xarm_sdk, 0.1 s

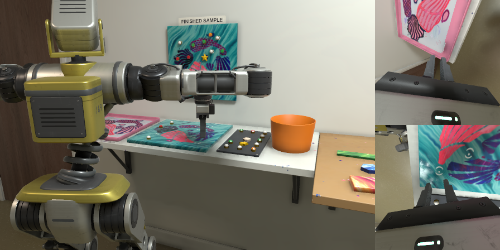R 299 -354 60, 1 0 -100, 100 1 1, 30. L 445 282 131, 54 -20 -82, -77 28 -57, 14. Base. Camera -869 -394 416, 96 8 -27, 8 -100 -2
right.set_servo_cartesian([299.2, -353.7, 60.4, 179.6, -0.2, 90.7])
right.set_gripper_position(234)
left.set_servo_cartesian([444.6, 281.7, 131.3, -145.0, -0.2, -109.9])
left.set_gripper_position(110)
base.move(0.0, 0.0, 0.0)

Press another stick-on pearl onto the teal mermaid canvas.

right.set_servo_cartesian([286.0, -403.0, 58.3, 179.8, 0.0, 90.7])
left.set_servo_cartesian([444.6, 281.7, 131.2, -145.0, -0.1, -109.9])
